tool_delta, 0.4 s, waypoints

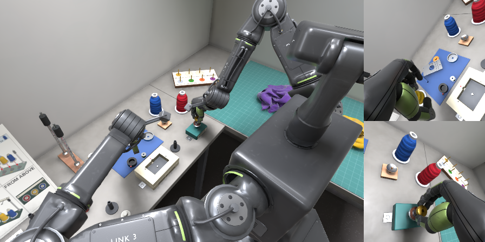R 81 691 674, 1 100 0, -38 0 92, 16, tips 15 30 124, 24 61 126, 7 62 125, -10 41 57, -22 41 51. L -154 591 455, -1 100 0, 45 0 -90, 25, tips 17 -20 106, 17 -75 107, 6 -44 74, -10 -40 66, -21 -39 60. Base. Camera 782, 1 73 69, 100 -2 0

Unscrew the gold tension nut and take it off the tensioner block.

R501499501500501413485t502520494i498489496m499491496r500501499l501500500 L500500500500500500499t499501500i500500500m500500500r500500500l501500500 B500500500
